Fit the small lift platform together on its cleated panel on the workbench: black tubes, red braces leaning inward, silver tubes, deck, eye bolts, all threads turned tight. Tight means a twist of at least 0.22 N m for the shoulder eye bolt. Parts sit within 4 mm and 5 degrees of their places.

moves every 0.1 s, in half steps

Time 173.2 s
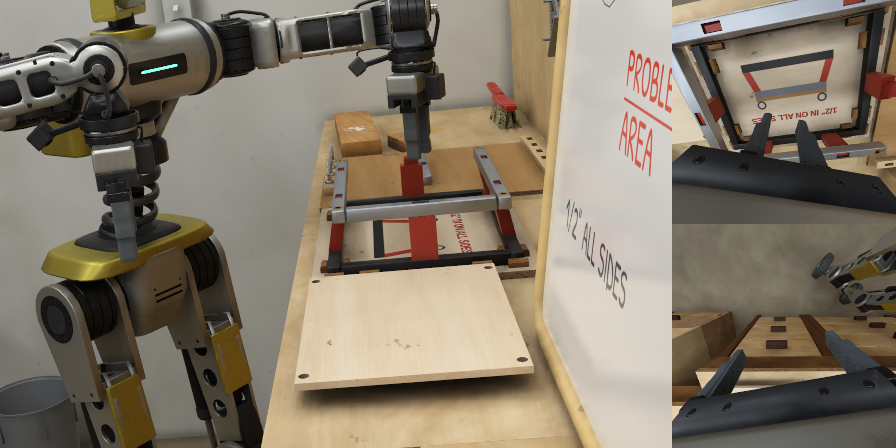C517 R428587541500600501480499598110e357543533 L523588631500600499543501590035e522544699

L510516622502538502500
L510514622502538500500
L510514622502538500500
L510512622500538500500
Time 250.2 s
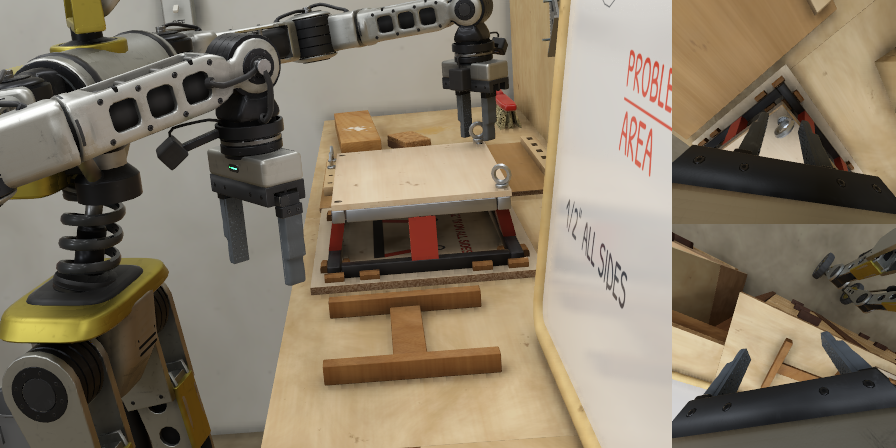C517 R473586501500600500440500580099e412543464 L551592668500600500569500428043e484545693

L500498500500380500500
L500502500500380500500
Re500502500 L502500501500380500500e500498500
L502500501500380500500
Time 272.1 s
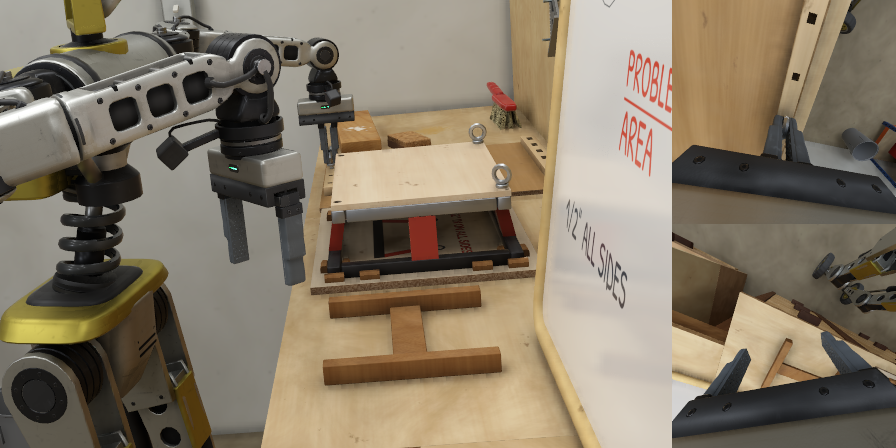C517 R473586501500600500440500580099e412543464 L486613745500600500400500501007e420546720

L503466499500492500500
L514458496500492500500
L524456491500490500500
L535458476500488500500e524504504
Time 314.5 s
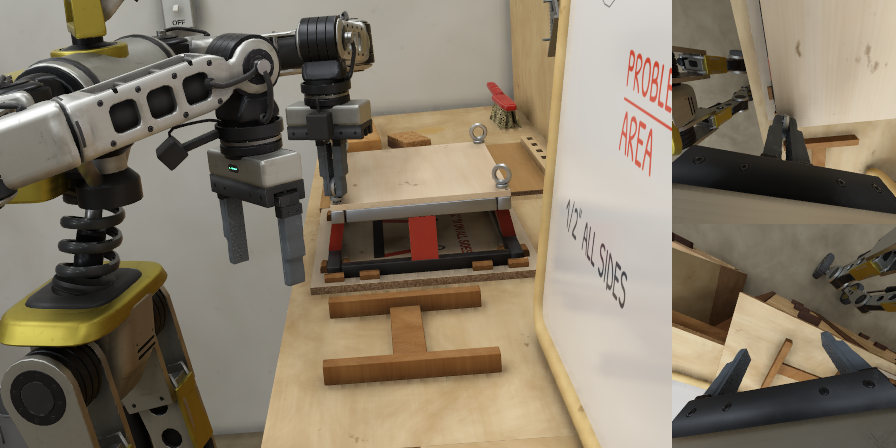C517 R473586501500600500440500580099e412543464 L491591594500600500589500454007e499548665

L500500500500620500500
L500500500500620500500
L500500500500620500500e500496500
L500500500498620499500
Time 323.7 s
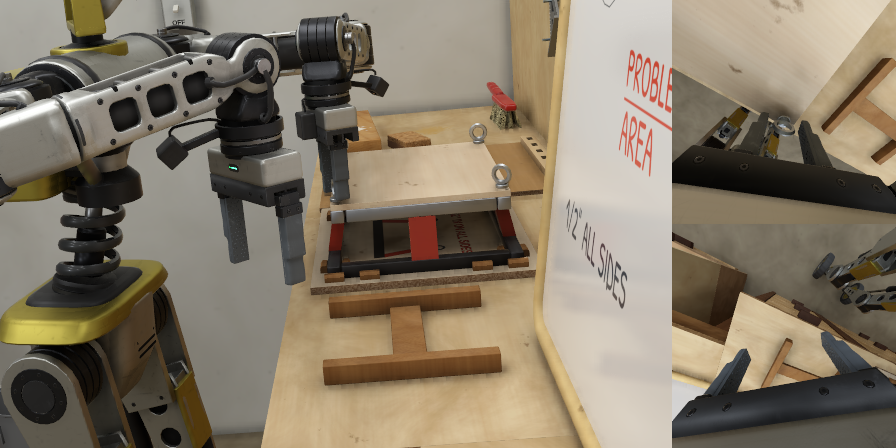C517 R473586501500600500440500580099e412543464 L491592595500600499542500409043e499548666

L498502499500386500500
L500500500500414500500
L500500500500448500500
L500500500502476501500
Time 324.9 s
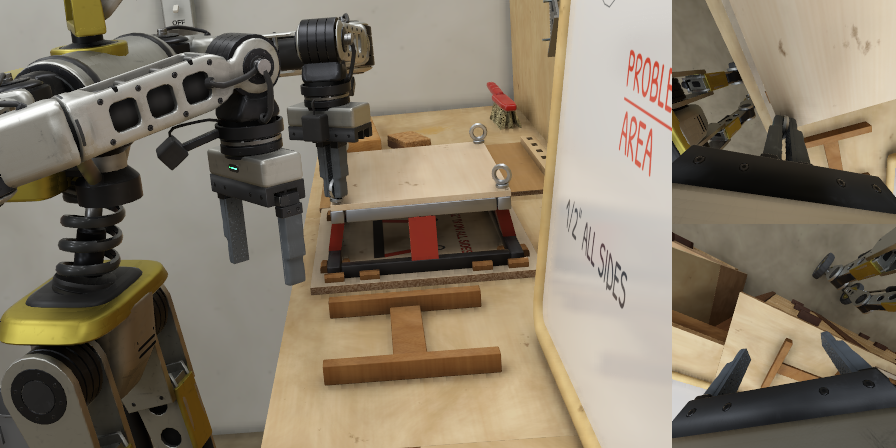C517 R473586501500600500440500580099e412543464 L491592594500600500584500446007e499548665

hold
R500500500 L500500500500506500500
L500500500500542500500
L500500500500582500500
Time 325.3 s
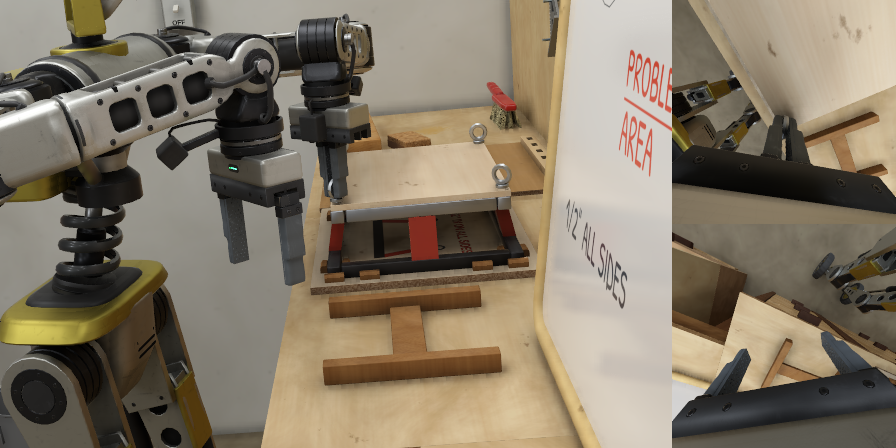C517 R473586501500600500440500580099e412543464 L491592594500600500570500429007e499549665

L500500500500600500500
L498500499500604500500e501498498
L498500499500606500500
L500500500500604500500
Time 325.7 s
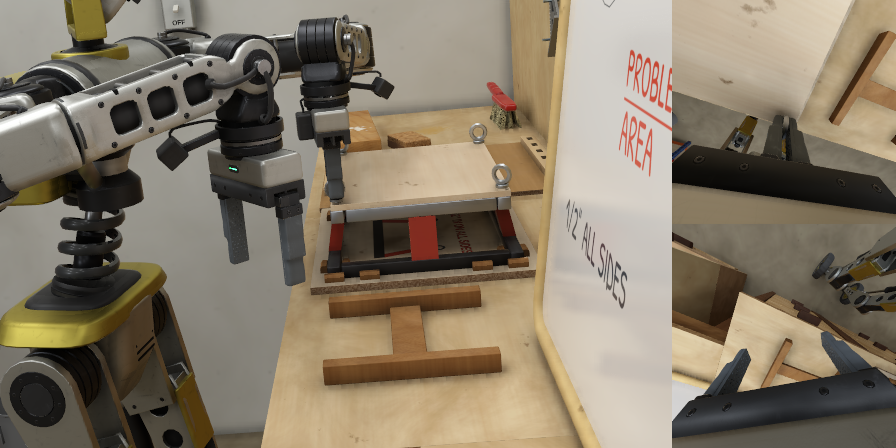C517 R473586501500600500440500580099e412544464 L491592594500600500500500400007e499549665

L500500500500604500500
L500500500500604500500
L500500500500604500500e499498502
L500500500500604500500
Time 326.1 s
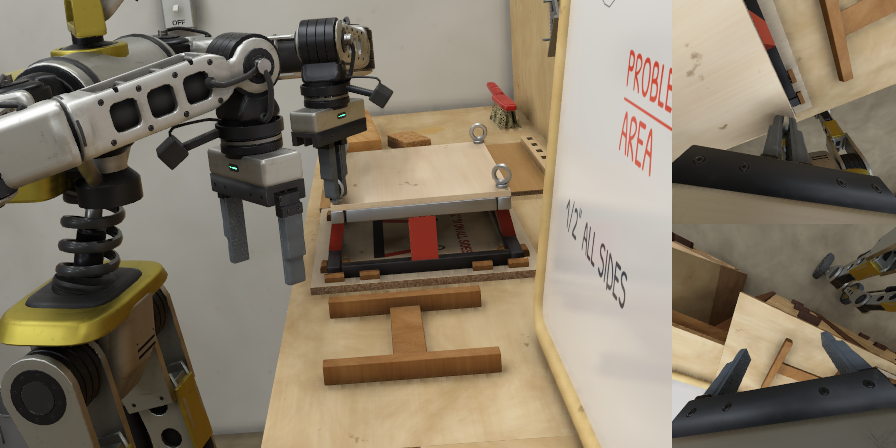C517 R473586501500600500440500580099e412543464 L491592594500600500430500429007e499550665

L499500502500604500500
L499500502500600500500
L499500502500578500500
L499500502500550500536
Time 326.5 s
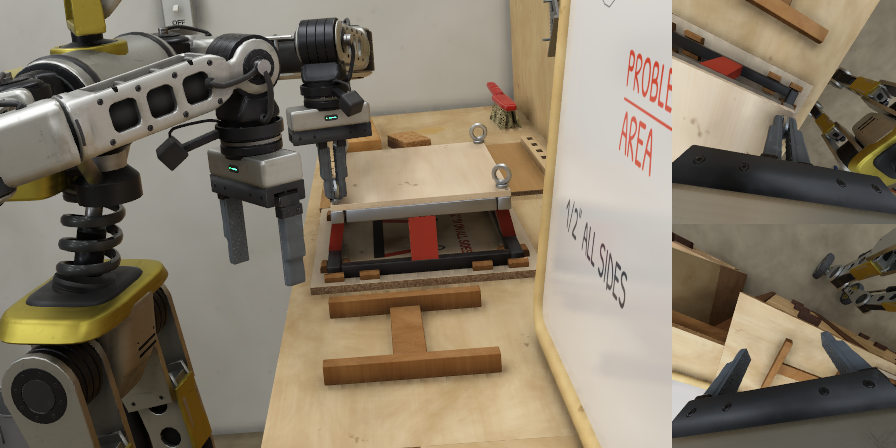C517 R473586501500600500440500580099e412543464 L491592594500600500401500485009e499550665

L500500500500524500500
hold
hold
L500500500500492500500
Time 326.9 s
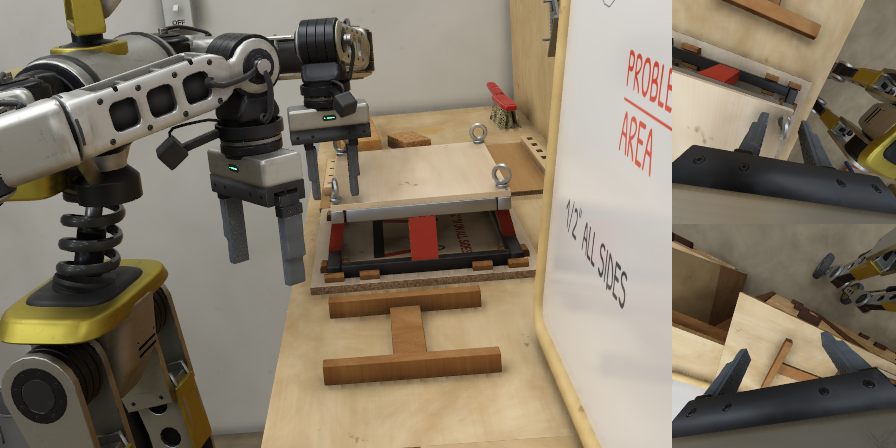C517 R473586501500600500440500580099e412543464 L491592594500600500400500491043e499550665

L500500500500452500500
L500500500500410500500
L500500500500392500500e501492504
L500500500500388500500
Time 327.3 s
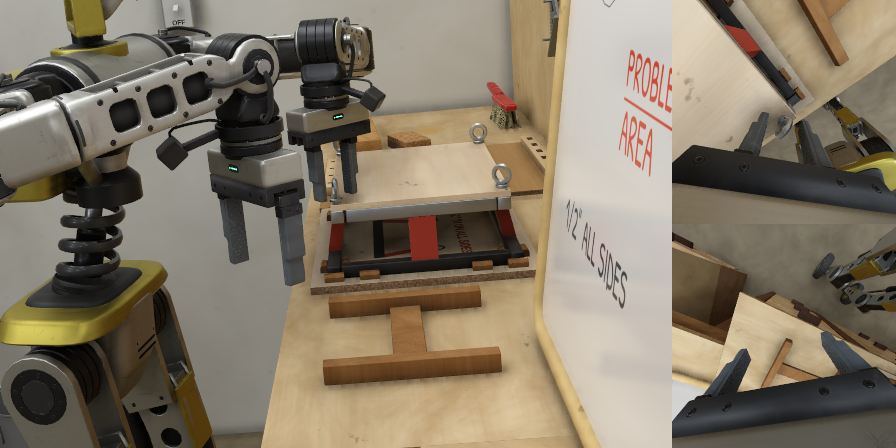C517 R473586501500600500440500580099e412543464 L491592594500600500426500432043e499550665

L500498500500388500500
L500498500500388500500
L500500500500388500500
L500500500500386500500
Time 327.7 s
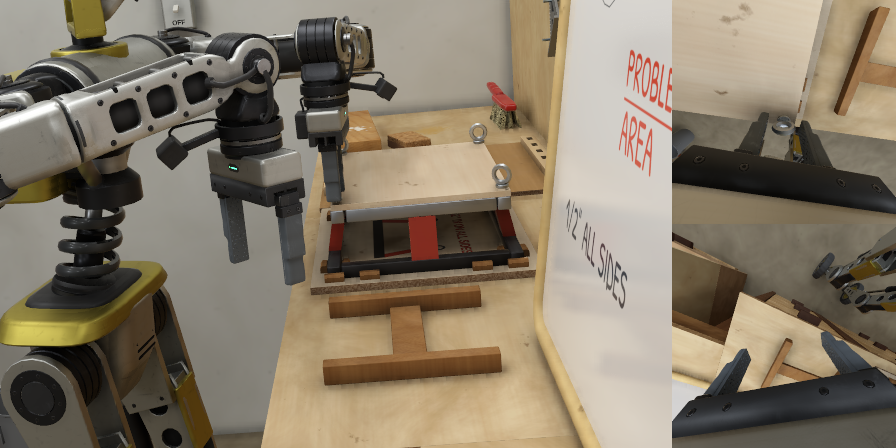C517 R473586501500600500440500580099e412543464 L491592594500600500501500400043e499549665

L500500500500386500500e500492500
L500500500499388502500
L500500500500388500500
L500502500500388500500
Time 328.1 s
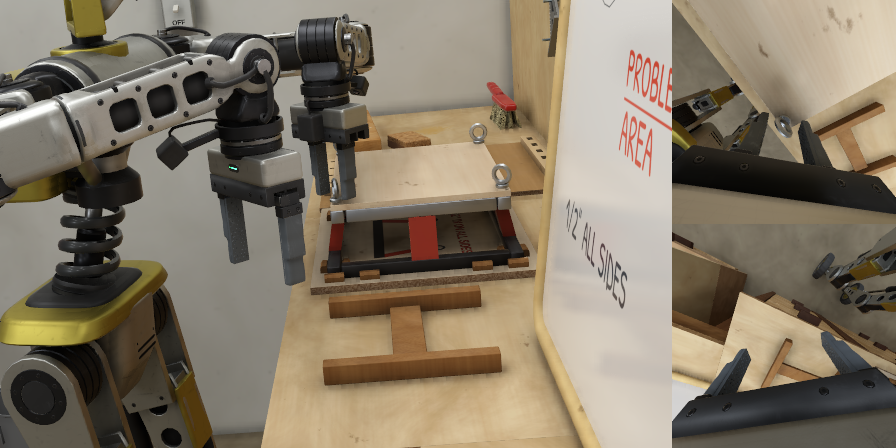C517 R473586501500600500440500580099e412543464 L491592594500600500576500435043e499549665

L500500500500388500500
L500500500500386500500e500492500
L500500500500386500500
L500500500500388500500
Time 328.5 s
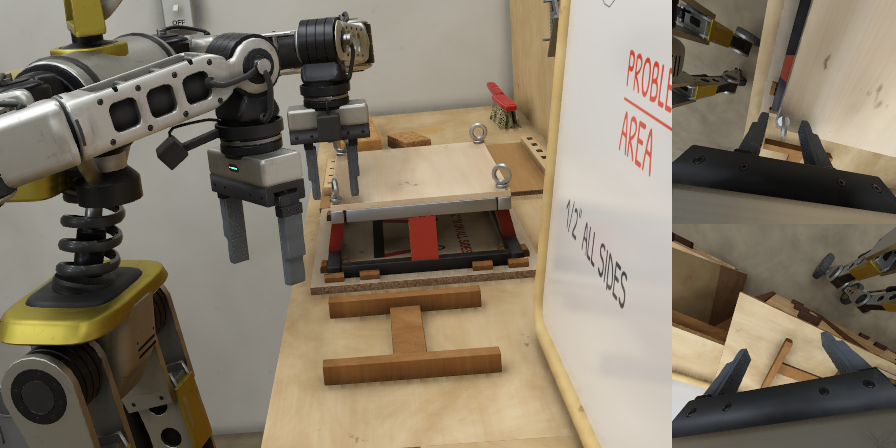C517 R473586501500600500440500580099e412543464 L491592594500600500599500513043e499548665

L500500500500388500500
L500500500500388500500
L500500500500388500500e501492503
L500500500499388502500
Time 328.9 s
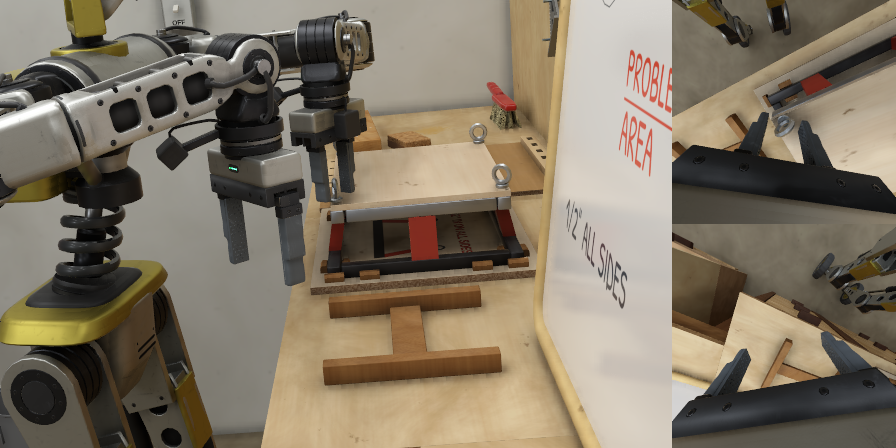C517 R473586501500600500440500580099e412543464 L491592594500600500556500583043e499547665

L500500500499386502500
L500500500500386500500
L500500500500388500500
L500500500500388500500e499492502
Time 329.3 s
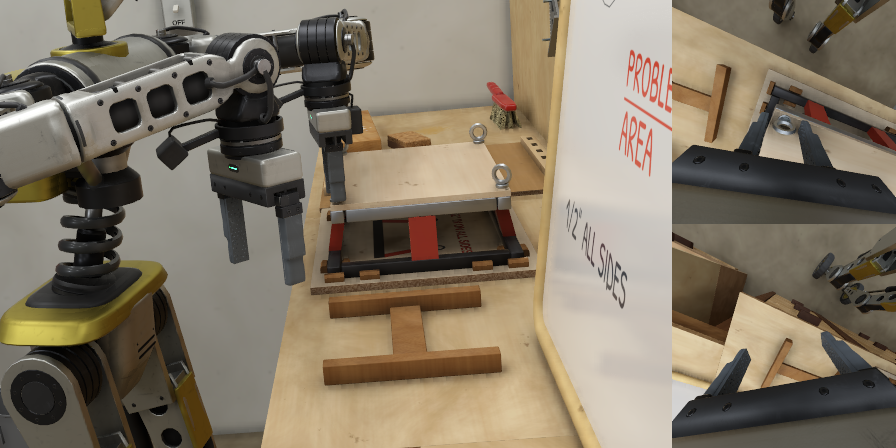C517 R473586501500600500440500580099e412543464 L491592594500600500476500597043e499547665

L500500500500388500500
L500500500500392500500
L500500500500418500500
L500500500500450500500
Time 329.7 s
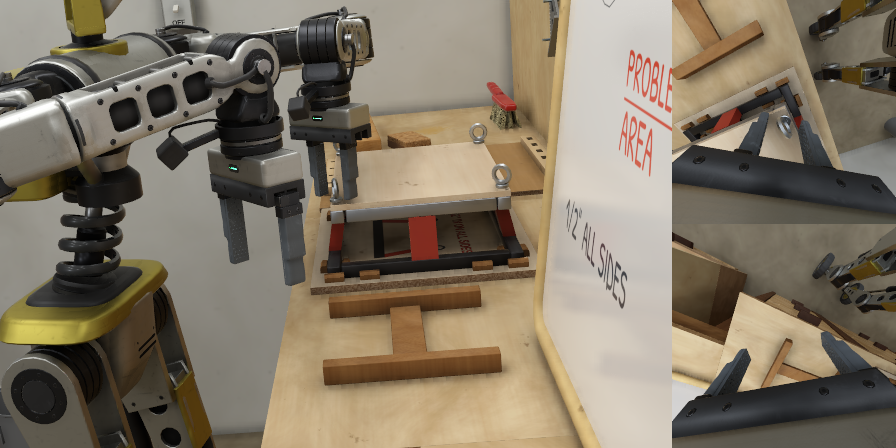C517 R473586501500600500440500580099e412543464 L491592594500600500420500560043e499545666

L500500500500476500500
hold
hold
L500500500500500500492
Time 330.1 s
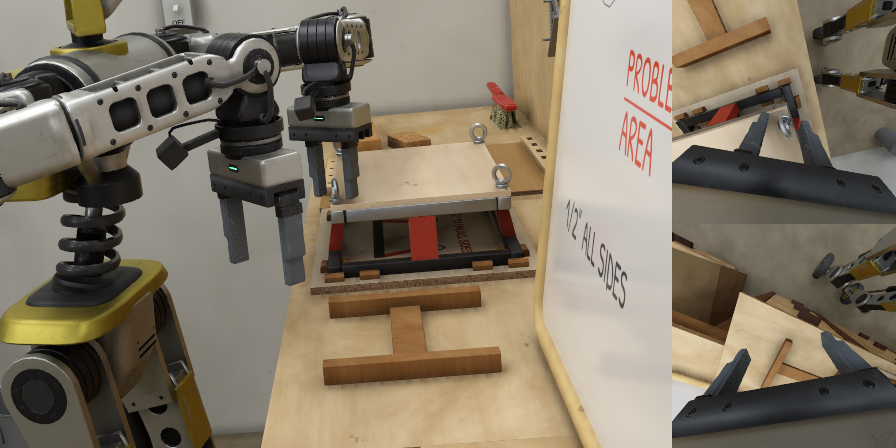C517 R473586501500600500440500580099e412543464 L491592594500600500416500554043e499545666

hold
L499500502
hold
L500500500500502500465
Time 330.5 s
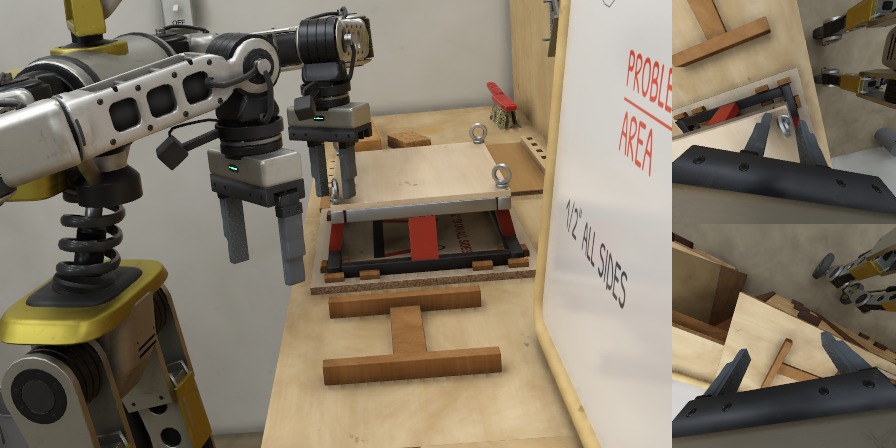C517 R473586501500600500440500580099e412543464 L491592595500600500416500554023e499545666

hold
L500500500500500500500
hold
L500500500500506500500
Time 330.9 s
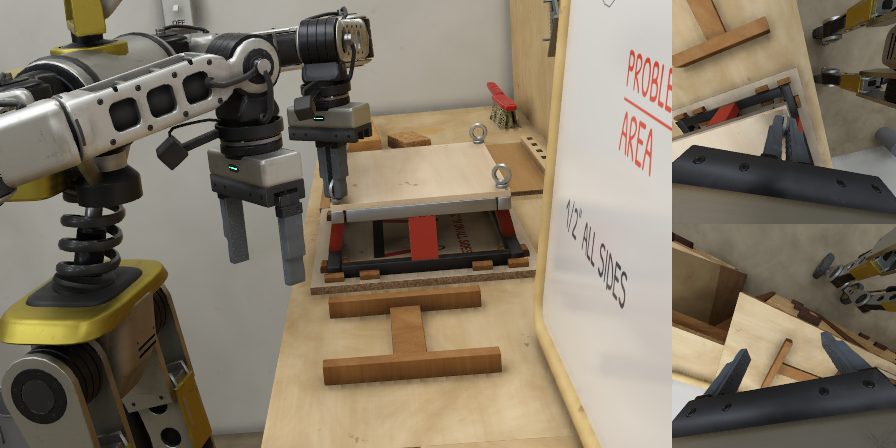C517 R473586501500600500440500580099e412543464 L491592595500600500416500555007e499546666

L500500500500544500500e499494502
L500500500500586500500
L500500500500606500500
L500500500500608500500
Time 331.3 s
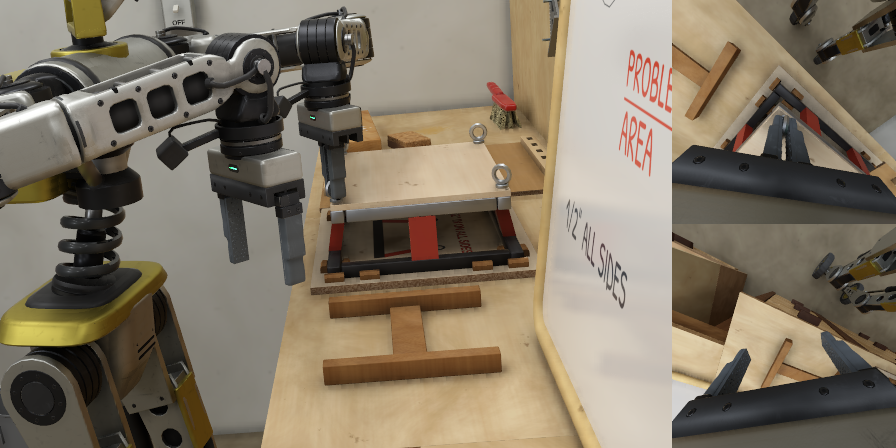C517 R473586501500600500440500580099e412543464 L491592595500600500464500593007e499545666

L500500500500608500500
L500500500500608500500
L500500500500608500500e500500500
L500500500500610500500
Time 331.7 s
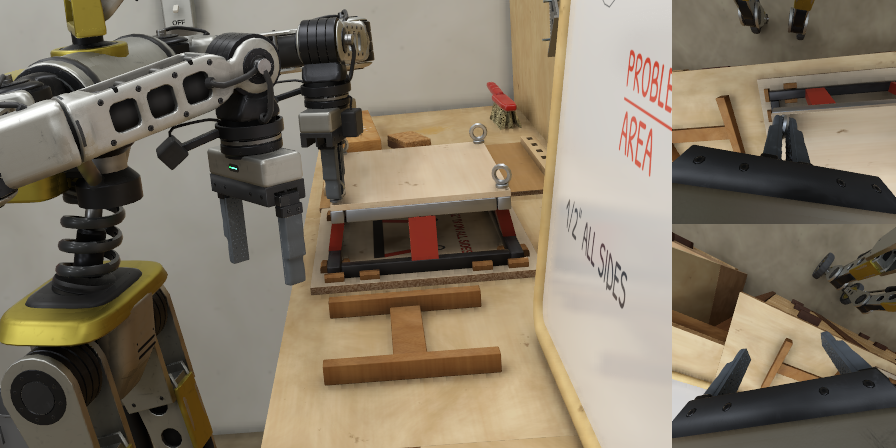C517 R473586501500600500440500580099e412543464 L491592594500600500543500590007e499547666

L500500500500610500500
L500500500500608500500
L500500500500608500500
L500500500500608500500
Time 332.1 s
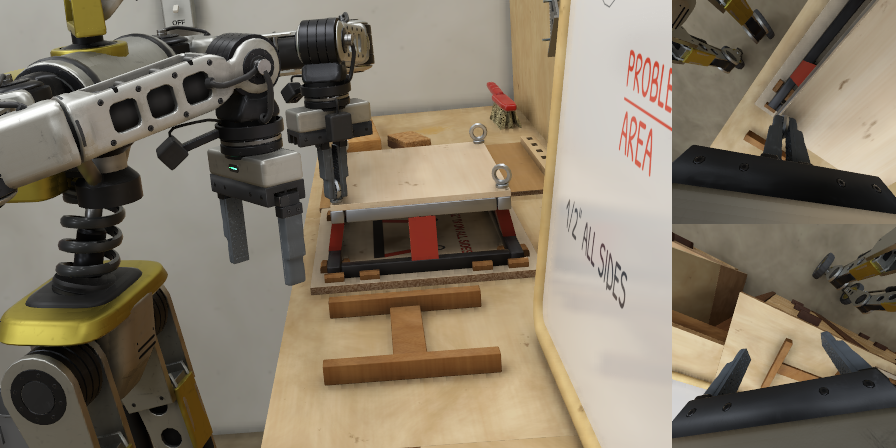C517 R473586501500600500440500580099e412543464 L491592594500600500595500531007e499548665

L500500500500608500500e501498504
L500500500500610500500
L500500500500610500500
L500500500500604500500
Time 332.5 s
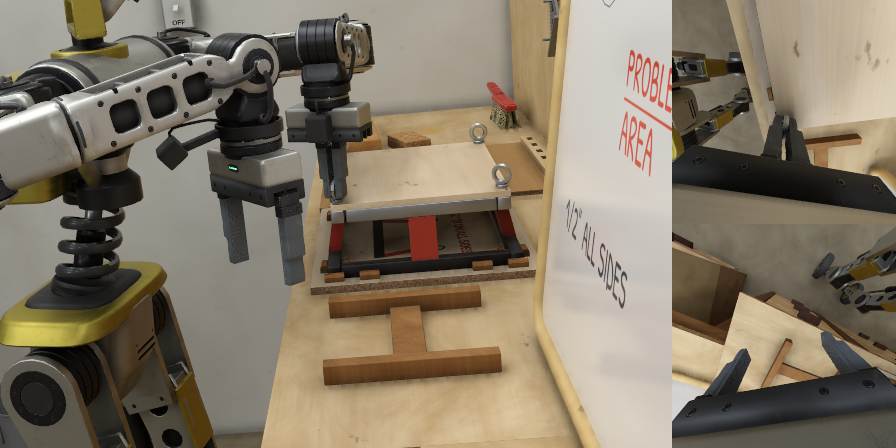C517 R473586501500600500440500580099e412544464 L491592594500600500588500453007e499548665

L500500500500582500500
L500500500500558500500
L500500500500544500500
L500500500500536500500
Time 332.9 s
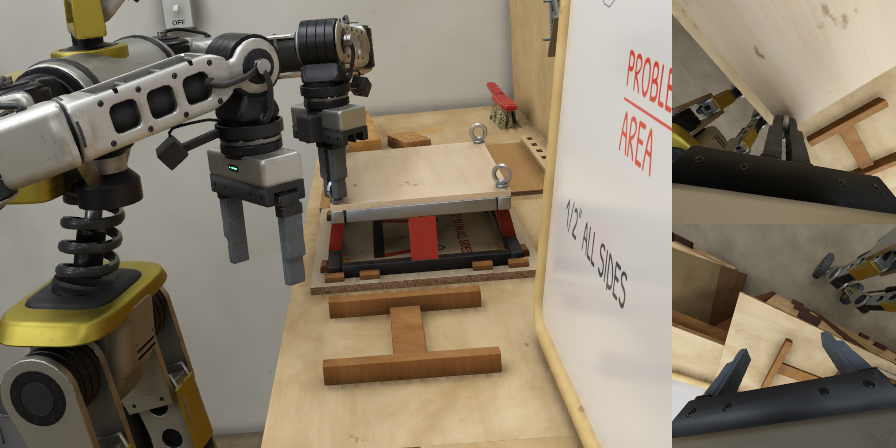C517 R473586501500600500440500580099e412544464 L491592594500600500562500421007e499549665

L500500500500530500500
L500500500500524500500
L500500500500516500500
hold
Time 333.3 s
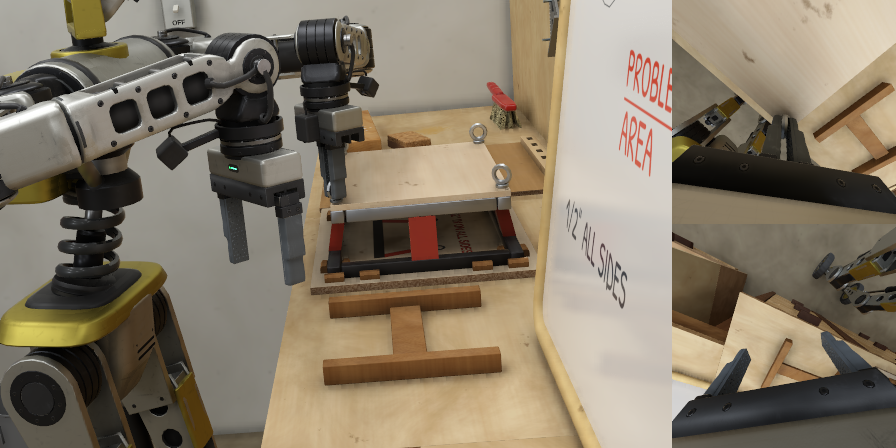C517 R473586501500600500440500580099e412544464 L490592594500600500552500414009e499549665

hold
L500500500500504500534
hold
hold
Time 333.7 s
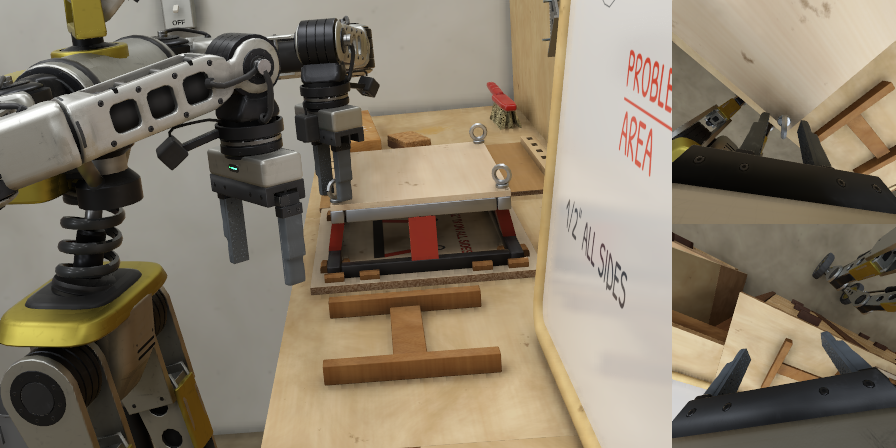C517 R473586501500600500440500580099e412544464 L490592594500600500550500414043e499549665

hold
hold
hold
L500496500500488500500
L500488500500472500500e501486504
